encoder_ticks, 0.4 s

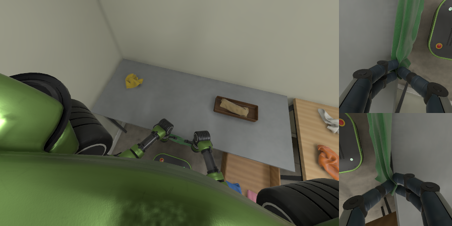R joints -27 -18 97 8 -96 26, 319 -108 859, 35 1 -93, 93 1 35, 0, tips 0 -10 144, 12 4 146, -12 5 146. L joints -26 -18 97 9 -96 26, 316 113 859, 35 0 -94, -93 -1 -35, 0, tips 0 12 145, 12 -3 147, -12 -4 146. Torso joints 822. Base. Head 18 66. Camera 88 18 1804, 39 13 -91, 30 -95 0
1746,1848,3148,2145,952,2340,0,0,-10,144,12,4,146,-12,5,146,1752,1841,3154,2145,953,2348,0,0,12,145,12,-3,147,-12,-4,146,822,0,0,2048,2250,2795

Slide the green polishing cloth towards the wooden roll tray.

1808,1963,3022,2154,874,2283,0,0,-5,142,12,-2,144,-12,1,144,1818,1958,3028,2154,870,2287,0,0,3,142,12,5,143,-12,3,144,822,0,0,2048,2250,2795
